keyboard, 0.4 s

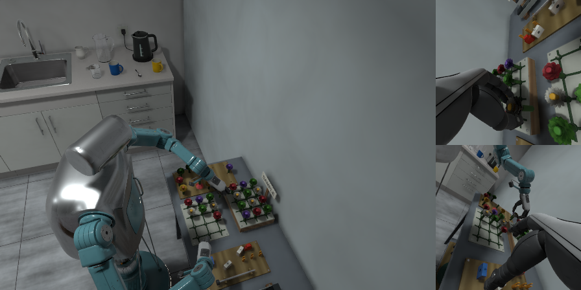R 16 1231 567, 3 97 26, 10 -26 96, 96, tips 15 -12 123, 21 106 124, 4 106 125. L 94 1276 941, 18 93 31, -87 0 50, 37, tips 15 -18 125, 21 -71 126, 4 -70 126. Base. Camera 1424, 5 70 71, 100 -6 0

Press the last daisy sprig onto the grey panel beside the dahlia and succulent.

L> a46 f15 s78 e4 x4
